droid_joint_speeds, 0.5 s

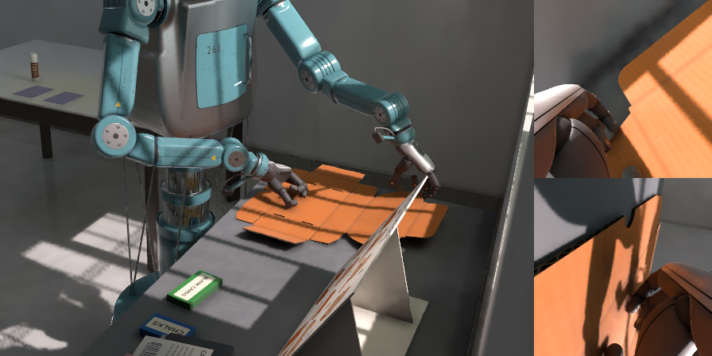R joints 16 29 -56 102 22 -23 -64, 419 -28 5, 80 13 -59, -18 98 -3, 25, tips 16 19 106, 16 75 107, 6 43 74. L joints 47 2 -27 54 4 -65 39, 627 142 30, -9 -9 -99, -96 -24 11, 29, tips 16 -18 106, 15 -81 109, 6 -44 75. Torso joints 342. Base. Camera 1202 -1305 763, -52 74 -42, 80 59 5

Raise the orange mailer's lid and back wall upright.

[0.01, 0.00, -0.01, -0.01, 0.01, 0.01, 0.00, 0.68, 0.000, 0.000, 0.000, 0.000, 0.003, 0.001, 0.000, 0.000, 0.000, -0.32, 0.42, 0.00, 0.97, 0.64, -0.18, -0.02, 0.77, 0.000, 0.000, 0.000, 0.002, 0.011, -0.004, 0.000, 0.000, 0.000, 0.001, 0.000, 0.000, 0.000]
